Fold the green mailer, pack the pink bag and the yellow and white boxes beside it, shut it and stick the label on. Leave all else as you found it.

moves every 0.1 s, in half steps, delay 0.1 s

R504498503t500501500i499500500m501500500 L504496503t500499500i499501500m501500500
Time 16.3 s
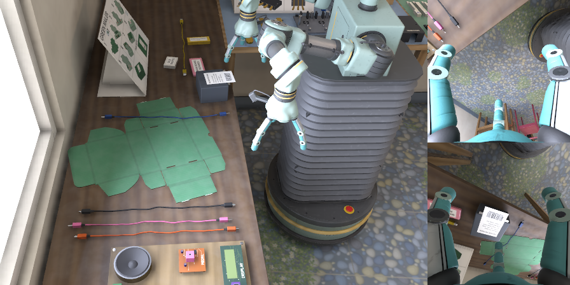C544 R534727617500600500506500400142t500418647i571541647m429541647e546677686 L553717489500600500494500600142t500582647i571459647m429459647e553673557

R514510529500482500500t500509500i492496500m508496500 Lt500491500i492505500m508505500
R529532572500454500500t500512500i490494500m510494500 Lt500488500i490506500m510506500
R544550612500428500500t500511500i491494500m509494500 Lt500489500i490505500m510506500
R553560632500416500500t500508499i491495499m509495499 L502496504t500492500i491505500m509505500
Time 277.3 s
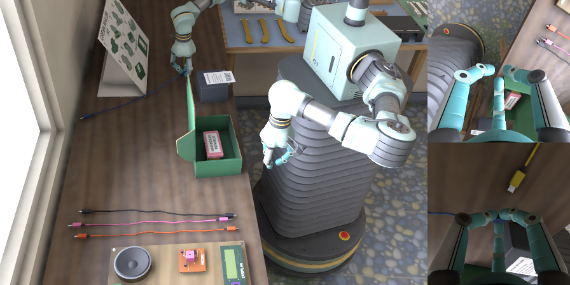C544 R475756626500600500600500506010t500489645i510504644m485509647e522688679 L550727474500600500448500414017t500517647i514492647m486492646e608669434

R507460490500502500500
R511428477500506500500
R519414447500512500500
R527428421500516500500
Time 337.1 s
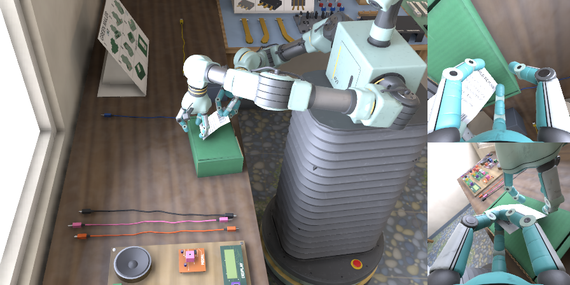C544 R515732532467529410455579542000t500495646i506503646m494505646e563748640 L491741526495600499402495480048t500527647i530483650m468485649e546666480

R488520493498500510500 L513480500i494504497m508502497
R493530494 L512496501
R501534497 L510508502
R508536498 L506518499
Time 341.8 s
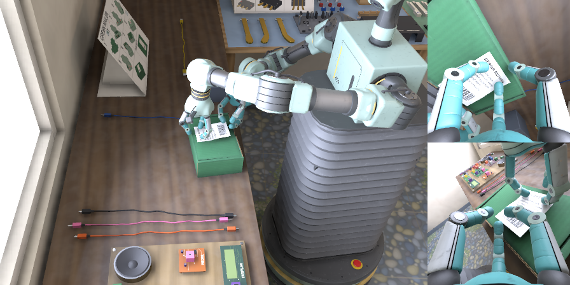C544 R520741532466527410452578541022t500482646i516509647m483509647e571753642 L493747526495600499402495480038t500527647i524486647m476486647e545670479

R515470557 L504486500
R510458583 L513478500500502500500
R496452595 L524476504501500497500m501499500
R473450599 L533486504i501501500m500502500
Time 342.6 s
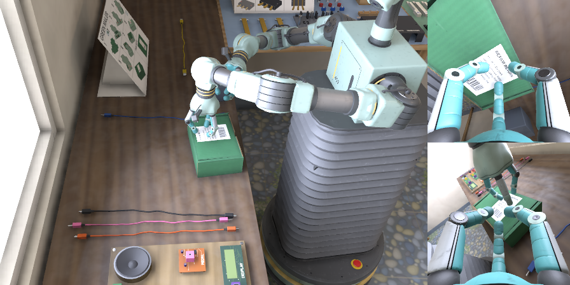C544 R512728561466527410452577541022t500482646i516509647m483509647e576733665 L498748527498600500402498481038t500527647i523486646m477486646e545669477

L504514500
R495492509 L504500500
L506484499
L516476501i501500501m500500501
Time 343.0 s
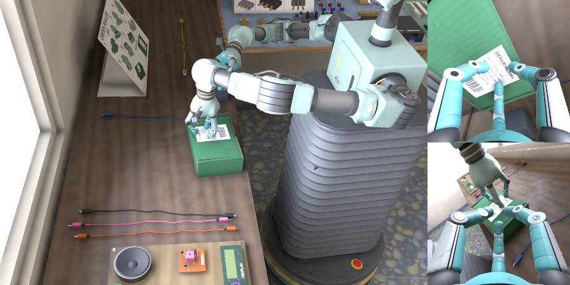C544 R509726566466527410452578541022t500482646i516509647m483509647e576730667 L498748527498600500402498481038t500527647i523486646m476487646e545669477

L530474504
L540486506
L543504507i499500500
L530524504
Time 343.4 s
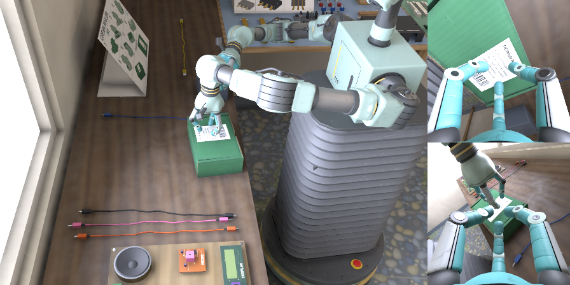C544 R509726566466527410452577541022t500482646i516509647m483509647e576730667 L504745528498600500402498481039t500527647i524486647m476487647e546666475

L516534501
L506528499
L504514498
L504500498
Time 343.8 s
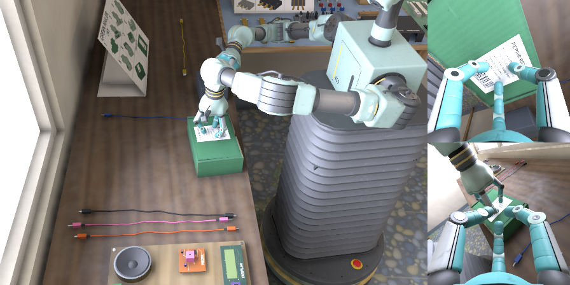C544 R510726566466527410452577541022t500482646i516509647m483509647e576730667 L505748529497600500402498481038t500527647i524486646m477487647e546668474

L505486497
L516478501
L530474504
L543486507
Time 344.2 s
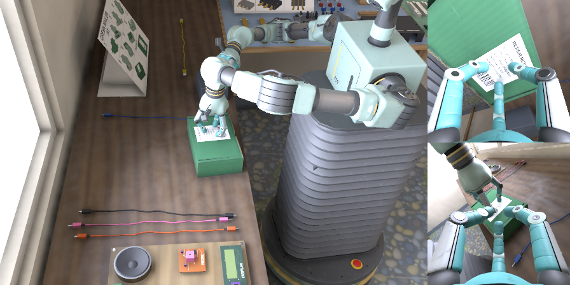C544 R509726566466527410452578541022t500482646i516509647m483509647e576730667 L507746529498600500402498481038t500527647i523486647m476487647e547666474

L543504507
L530524504
L516534501
L506528499
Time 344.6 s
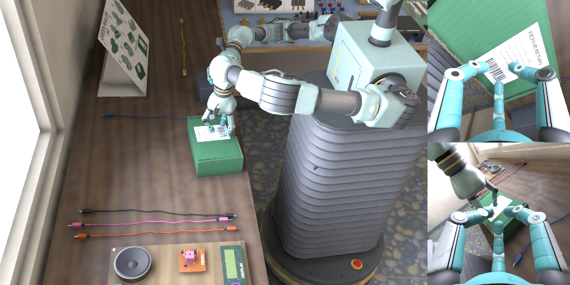C544 R509726566466527410452578541022t500482646i516509647m483509647e576730667 L512748530498600500402498481038t500527647i523486647m477487647e547666472

L504512498
L503488496
L504458489
L510426460m500499500
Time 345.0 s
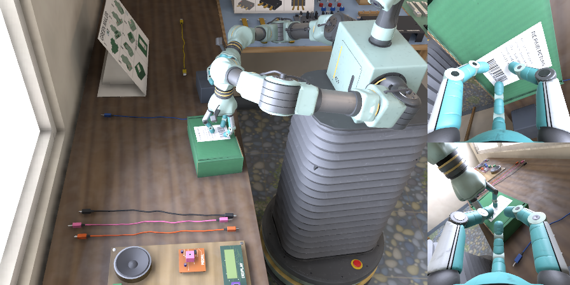C544 R509726566466527410452578541022t500482646i516509647m483509647e576730667 L513747530498600500402498481038t500527647i523486647m476487647e547665472

L519404427
L526400400
L528404385
L526408382
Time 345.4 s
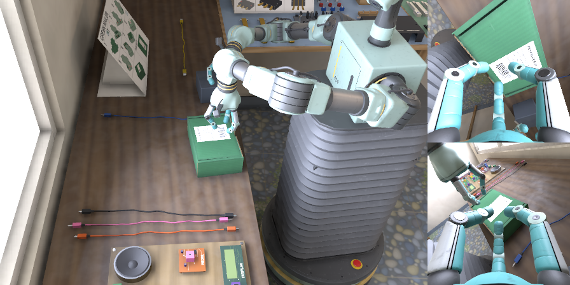C544 R509726566466527410452577541022t500482646i516509647m483509647e576730667 L515731516498600500402498481038t500527647i523486647m477486647e555654459

L525414389
L518438421
L512466459
hold
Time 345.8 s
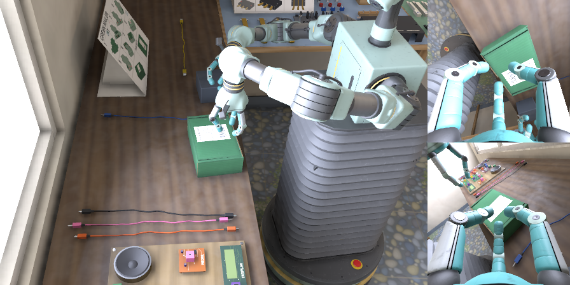C544 R509726566466527410452578541022t500482646i516509647m483509647e576730667 L518720501498600500402498481038t500527647i523486647m477486647e564648447

hold
hold
hold
hold
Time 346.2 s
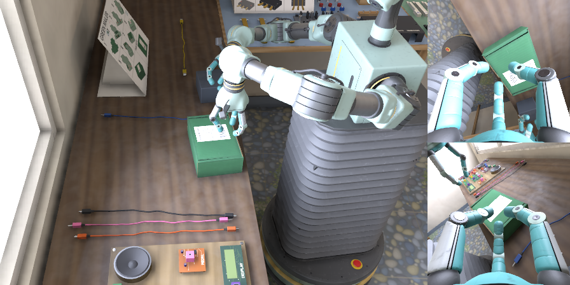C544 R509726566466527410452578541022t500482646i516509647m483509647e576730667 L518720501498600500402498481038t500527647i523486647m477486647e564648447

hold
L502496499
R504498498
hold
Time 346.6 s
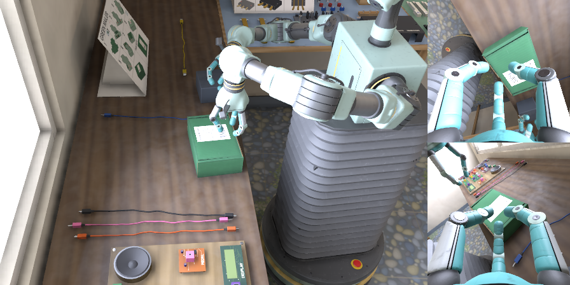C544 R509726566466527410452578541022t500482646i516509647m483509647e576730667 L518719501498600500402498481038t500527647i523486647m477486647e564648447

hold
hold
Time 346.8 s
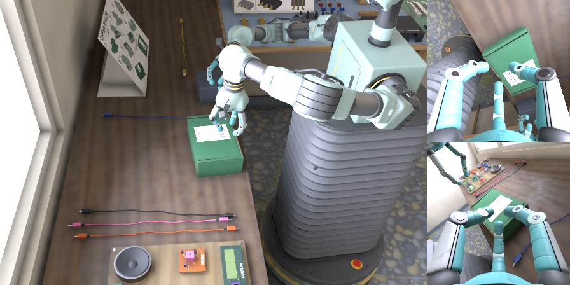C544 R509726566466527410452578541022t500482646i516509647m483509647e576730667 L518719501498600500402498481038t500527647i523486647m477486647e564648447

R504496498
done
